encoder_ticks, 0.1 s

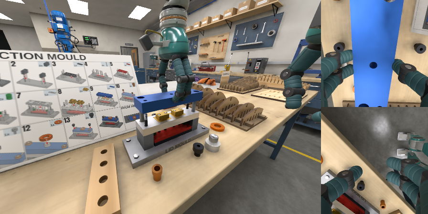R joints 86 71 -64 121 -81 92 69, 381 -201 1020, 1 1 -100, -100 -1 -1, 33, tips 0 -26 146, 12 25 147, -12 25 147. L joints 104 35 -82 79 -79 85 104, 496 18 1006, 1 -1 -100, 79 62 1, 50, tips 0 32 145, 12 -35 146, -12 -35 146. Torso joints 485. Base. Head 7 22. Camera 201 11 1079, 92 11 -37, 12 -99 0
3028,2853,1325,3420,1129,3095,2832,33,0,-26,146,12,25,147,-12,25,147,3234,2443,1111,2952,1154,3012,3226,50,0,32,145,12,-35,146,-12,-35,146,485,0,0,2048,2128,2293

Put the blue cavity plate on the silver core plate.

3027,2853,1325,3421,1129,3094,2832,34,0,-27,146,12,25,147,-12,25,147,3226,2444,1107,2958,1148,3003,3232,35,0,2,134,12,-8,139,-12,-8,139,485,0,0,2048,2127,2293
